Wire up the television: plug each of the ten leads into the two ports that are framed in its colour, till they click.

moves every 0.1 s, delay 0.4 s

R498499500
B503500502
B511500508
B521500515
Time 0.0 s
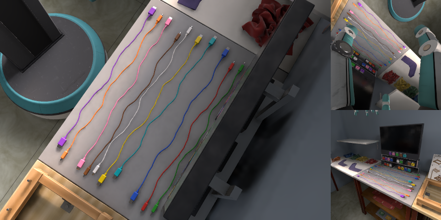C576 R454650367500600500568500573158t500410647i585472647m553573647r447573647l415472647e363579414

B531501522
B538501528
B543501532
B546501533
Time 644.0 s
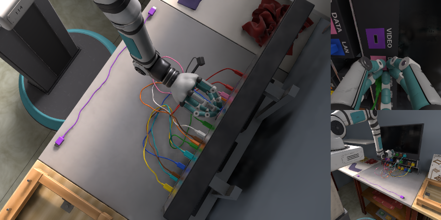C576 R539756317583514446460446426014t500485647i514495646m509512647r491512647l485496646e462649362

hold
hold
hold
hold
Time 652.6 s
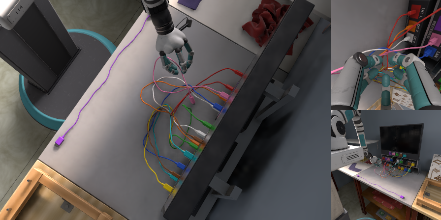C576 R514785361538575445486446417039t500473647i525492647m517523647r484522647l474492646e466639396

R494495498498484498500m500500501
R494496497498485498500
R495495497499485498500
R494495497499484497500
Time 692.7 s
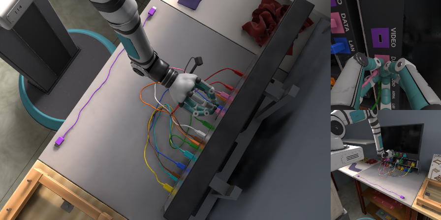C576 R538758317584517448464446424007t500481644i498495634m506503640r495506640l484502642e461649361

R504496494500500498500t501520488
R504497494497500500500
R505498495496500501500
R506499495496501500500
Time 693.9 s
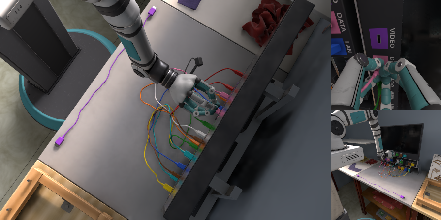C576 R539758317584514448462445425006t500481644i498496634m507503640r496507640l484503641e462651361

hold
R504499495l523495487
R504499494
R504499493
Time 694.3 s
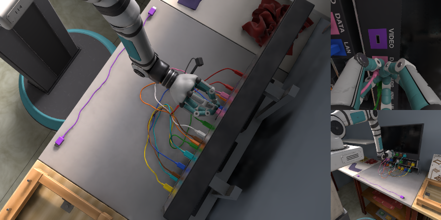C576 R539757317584514448462446425006t500482644i498496634m507503640r496507640l484503641e462651361

hold
R505499494t500517490l523497487
hold
hold
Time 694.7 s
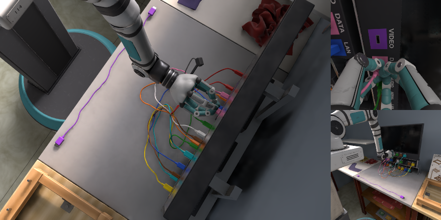C576 R539757317584514448462446425006t500482644i497496633m507503640r497507640l484504641e462651361

Ri499506499
hold
Rt500512492i500503500m488492490l520497488
R501499496t500506496i507501505m492499495r501493495l513496493
R501497497499500500500t500494502i521496512m502512504r492506504l498492502
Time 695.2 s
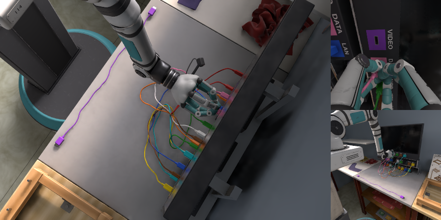C576 R540757317584513448462446425003t500486642i495496631m508501639r499507639l486505640e462651361

R501496497497500501500t500486504i532495515m509522508r485516507l487489506
R499497498496500502500t500484505i531492514m511520507r485516507l484489506
R498497501495499503500t500485504i520496507m507513504l485488505
R497496501493499504500t500492502m504509502l489491503
R497495501492499505500t500499500m503507502l495494501
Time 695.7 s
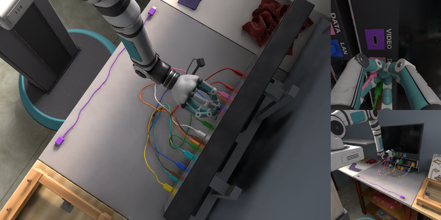C576 R540756315584513448462444426017t500481643i509495640m510511643r493513643l483501642e461650361

R497496501491499506500t500503499m503506501l499497500
R497496502490498506500m502503501l503501499
R497497502491498505500m500500501l504502500
R497497500495499503500m499498500l503502500
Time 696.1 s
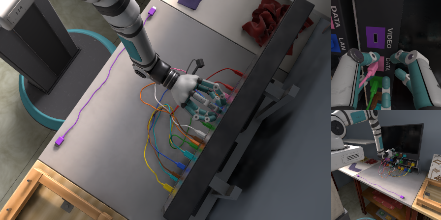C576 R540755316584513448467435431045t500467647i528491647m517524646r483524647l467489647e461649361

R498496500
R498496499
R499496499
R499497500500500502500
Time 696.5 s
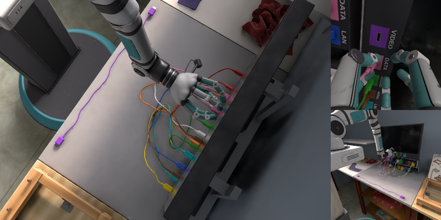C576 R539754317585513448474425439045t500470646i528491647m518526647r483524647l471490647e461648361

R498499501500500504500
R496500502501500505500
R495500503501500506500
R494500504501499507500
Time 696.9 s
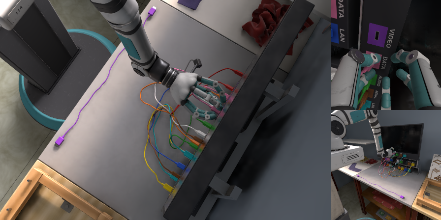C576 R539753317584514448475425439044t500470646i528491647m518525647r483524647l471490647e460646362

R492502504501499508500
R492501504501499507500
R492502504500500505500t500501501i498501500m499498500r501498500l502501500
R495503503500500502500t500505501i495502500m497495500r503495500l506502500
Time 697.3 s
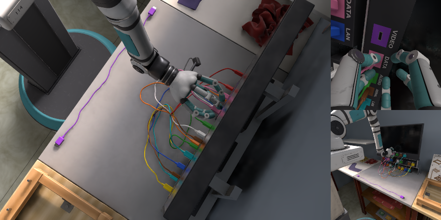C576 R538754318583522449482424438044t500470646i528491647m518525647r483524647l471490647e459642363

R497504501t500508500i492503500m495493500r505492500l509503500
R498504500t500510500i490503500m494491500r506491500l511504500
R498504500t500511499i489504499m493490499r507491499l511504499
R498504500t500506499i494502499m496495499r504495499l506502499
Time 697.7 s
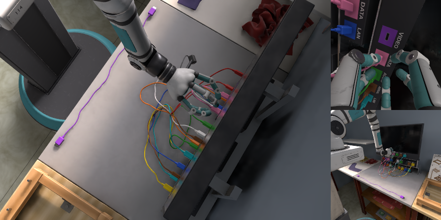C576 R535755320581528449488423438041t500472647i527491647m517523647r484523647l473491647e458639364

R498503500t500506499i494502499m496495499r503496499l505502499
R498502500t500503499i496501498m497496498r503496498l505502498
R498502500t500506497i491503495m494492495r506492495l510503495
Ri493502496r505493496
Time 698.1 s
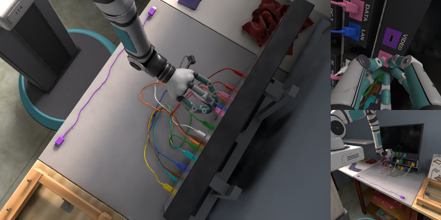C576 R535757320581528449488423438017t500484646i516495647m510513647r491513647l485495647e459641363

R497501500t500505498i494502497
R497500500t500503498i496502498m497497498
Rt500504498i495502498m497496498
Rt500505497i493503496m496494496r504494495l510501494
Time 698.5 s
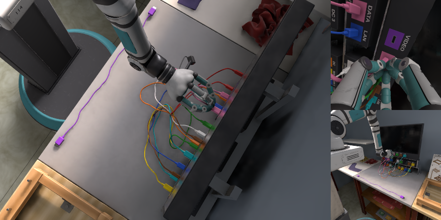C576 R535759320581528449488423438007t500487645i510496644m506509644r494509645l487498646e459642363

Rt500506497i492503495m495493495r506492495l512501494
Rt500508495i490504493m493491493r507490493l515502491
R499500499t500509495i488504492m492490492r508489492l516503490
R500500498t500510494m492489492r508489491l517503490
R502500497
R504499496
R505499496
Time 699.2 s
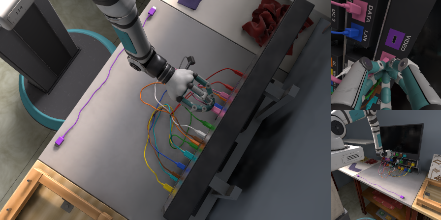C576 R535759320581528449488423438004t500489645i509497643m506508644r495508644l488499645e459643363

R507499495
R508499494
R510499493
R511499492
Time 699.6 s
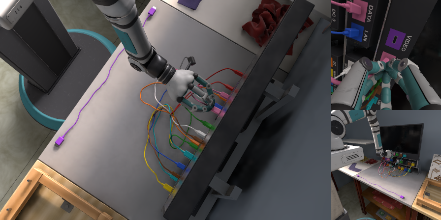C576 R535759320581529449488423437003t500489644i509497643m506507644r495507644l488499645e459643363

R513499492
R513499491
R501501498500500500500
R501500498
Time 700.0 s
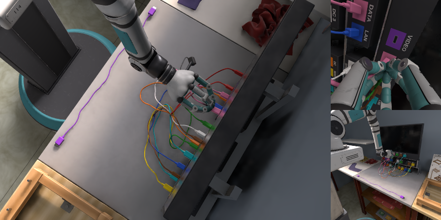C576 R535759319581530449489423437003t500490644i509497643m506507644r496508643l488500644e459643363

hold
R502499498499499499500
hold
Rt500508496
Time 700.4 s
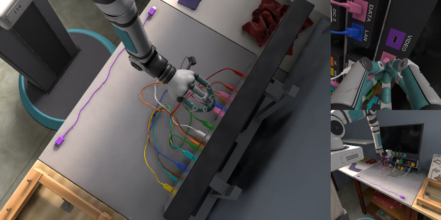C576 R535759320580530449489423437003t500490644i509497643m506507644r496508643l488500645e459642363

hold
R502499498t500504497i492503495m494493494r504493495l512500493
R500498499t500493500i505499500m502504499r496504500l499496498
R499498500501499501500t500483502i516495503m509514502r489514503l487492501
R496498501502499502500t500482503i518494503m510515503r488515503l485492502
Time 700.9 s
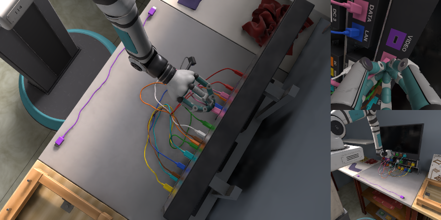C576 R535759320581530449489423437003t500490644i509497643m506508644r496508643l488500645e459643363

R492496504502500503500t500486503l485492503
R490495505502500504500t500495501i507498501l492496501
R489492506504500506500l498499500
R486489507505500508500
R484480509506500509500
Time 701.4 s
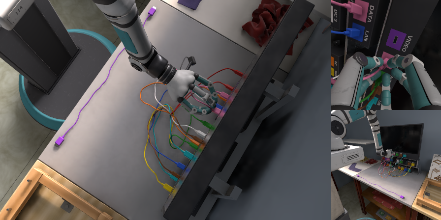C576 R535759320580532450491424436035t500473646i523492646m515520646r486520646l476493646e458640364

R482471509507501511500
R474471507508505511500
R464478504508510510500
R458490500506514508500
